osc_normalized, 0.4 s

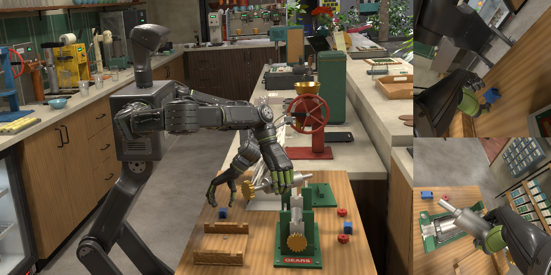R 507 -263 208, -12 14 -98, 63 -76 -19, 34, tips 16 22 124, 20 72 125, 4 71 125, -12 72 122, -28 88 109. L 293 -64 53, -1 -24 -97, 100 -3 -1, 41, tips 15 -19 124, 21 -74 125, 4 -75 125, -12 -75 122, -27 -77 109. Base. Camera 556 -1584 767, -19 94 -28, 98 17 -7

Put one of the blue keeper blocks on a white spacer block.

[0.181, 0.027, -0.072, 0.025, 0.061, 0.769, 0.60, 0.000, 0.000, 0.000, 0.000, 0.000, 0.000, 0.000, 0.000, 0.000, 0.000, 0.000, 0.000, 0.000, 0.000, 0.000, 0.000, 0.000, 0.000, 0.000, 0.000, 0.000, 0.14, 0.000, 0.000, 0.000, 0.000, 0.000, 0.000, 0.000, 0.000, 0.000, 0.000, 0.000, 0.000, 0.000, 0.000, 0.000, 0.000, 0.000, 0.000]
